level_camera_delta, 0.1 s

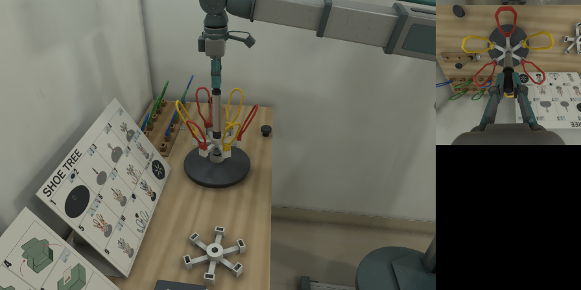R -6 427 911, 0 100 0, -10 0 -99, 16. Base. Camera 749, 0 59 81, 100 1 0

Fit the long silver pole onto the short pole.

R500501500500500500520
